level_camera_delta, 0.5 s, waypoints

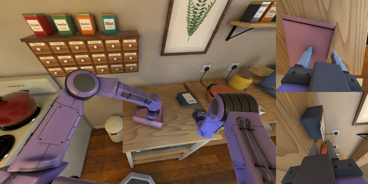R 461 587 445, 25 15 96, -3 -99 16, 30. L 92 585 352, 4 99 14, -26 15 -95, 65. Base. Camera 665, 0 69 73, 100 0 0

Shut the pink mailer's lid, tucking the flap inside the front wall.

R495501529500500500500 L468451546497500490468 B500500499
